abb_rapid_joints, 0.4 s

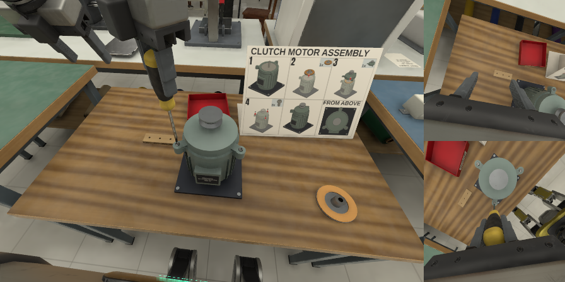R joints 138 -10 -112 77 -36 78 110, 353 115 335, 0 0 -100, -63 -78 0, 29. L joints 109 69 -86 110 -93 90 43, 467 322 318, 41 2 -91, 4 -100 0, 70. Torso joints 361. Base. Head 6 51. Camera 116 8 489, 63 7 -78, 11 -99 0
T_ROB_R: MoveAbsJ [138.0,-10.0,-112.2,77.1,-35.7,78.3,110.2], vmax, fine, tool0;
T_ROB_R: g_MoveTo 28.9;
T_ROB_L: MoveAbsJ [108.7,68.6,-86.1,109.8,-93.1,90.1,42.9], vmax, fine, tool0;
T_ROB_L: g_MoveTo 69.6;
Set_torso [361.2];
Set_base [0.0,0.0,0.0];
Set_head [6.2,50.9];

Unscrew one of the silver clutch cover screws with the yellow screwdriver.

T_ROB_R: MoveAbsJ [140.9,-11.5,-116.6,78.5,-30.9,74.7,131.2], vmax, fine, tool0;
T_ROB_R: g_MoveTo 0.5;
T_ROB_L: MoveAbsJ [108.7,68.6,-86.1,109.7,-93.1,90.2,42.9], vmax, fine, tool0;
